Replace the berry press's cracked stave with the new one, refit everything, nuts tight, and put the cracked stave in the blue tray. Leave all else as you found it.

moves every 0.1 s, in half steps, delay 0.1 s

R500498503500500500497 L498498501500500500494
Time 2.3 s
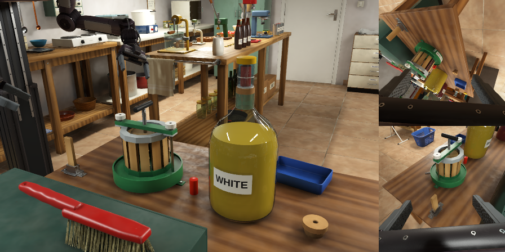C520 R381564473582555514520495402110e265480481 L442570592520562424573542553110e357516660

R502498506506506505500 L497498492508504497500
R504498512518514511489 L492496479518512491478
R510500520534528522500 L485494454537526482500
R517502530551544534481 L478492424555542476473e564514495
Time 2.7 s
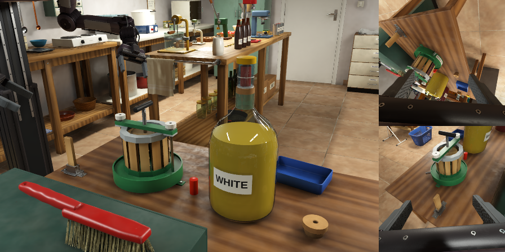C520 R382564475580559513512506401110e265480481 L441569588518569430579533552090e358516660

R518500531551546534500 L478490424556546478500e588518481
R512498523538540527500 L484490445545538486500e591516472
R508498521528534521500 L484492459536532491500e586514461
R507498522526530518500 L484490462532530493500e590512450
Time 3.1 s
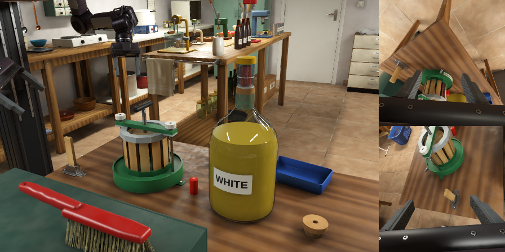C520 R386564480569572511476537410094e268486482 L437567573511589455595505532070e374519657

R506498521524530519492 L485488456528530494484e629486466
R508498517520528517500 L488488461525528496500e668448494
R508500514518526514500 L491496474523522500500e671424495
R506500515517524512500 L490498480520520503500e651414475
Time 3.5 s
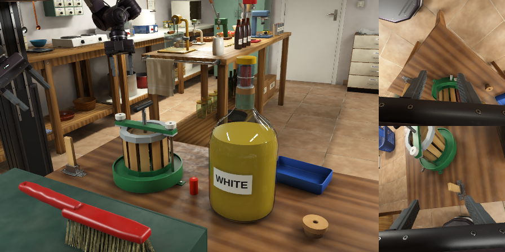C520 R388564484561579510452546425083e271491483 L434565563507596473599495510054e401515651

R505498516515524514500 L487496480520520503500e626414455
R504498515515524514500 L487492480520520503500e605416437
R504498515515524514492 L488492477520522503494e584420425
R507500520523540520500 L487492472520524503500e567422413
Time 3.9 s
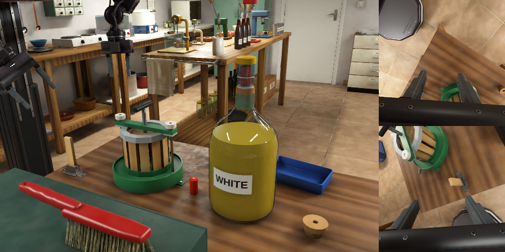C520 R389564487554584509435548442083e275496484 L433565559503599487600496495054e430497643

R513500530531564532484 L488492471521524504500e551426402
R518498537532578536500 L494492482517518502500e532446426
R520496537529580536500 L498494494e512476466
R519496538524576532484e608528501
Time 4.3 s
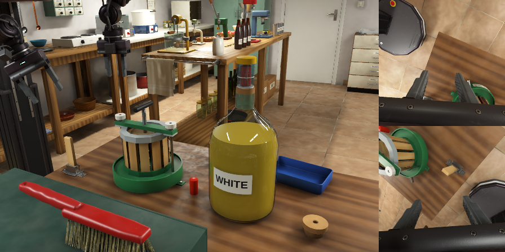C520 R392564493538592506408538491068e289506487 L431563553501600500598500480048e441482625

R516494538516566528500e598480457
R513494530512560526500e591438422
R508498524511562524492e595418419
R507498522509566526500e602412436 L499500498
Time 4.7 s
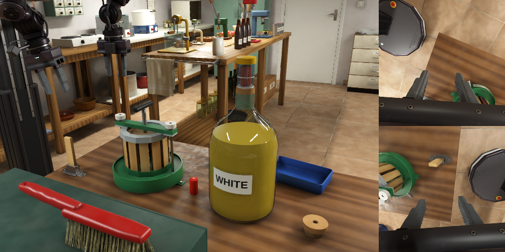C520 R396564500520598503410517541052e310504480 L431563554500600500598500480048e441482624

R509496526506568525500e610412457
R511496524502562523497e599426479
R507496520500548517500e576446495
R502496513498530511500e548468501
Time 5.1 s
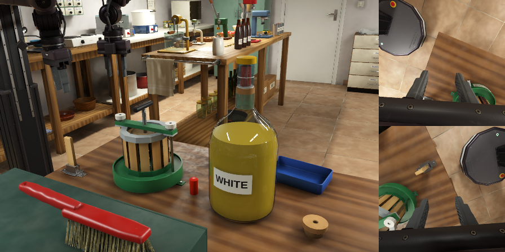C520 R399563505503600501437502578048e331486470 L431563553500600500598500480048e441482624

R499496508499514506500e524486502
hold
hold
R497500500
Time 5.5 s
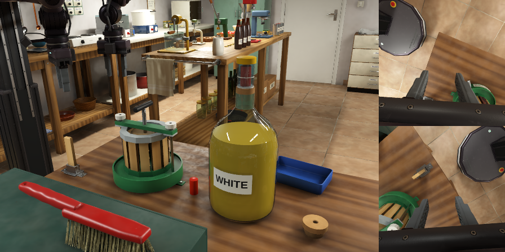C520 R399563506500600500445500584048e337481470 L431563553500600500598500480048e441482624

hold
hold
R497498502 L498496504
hold
hold
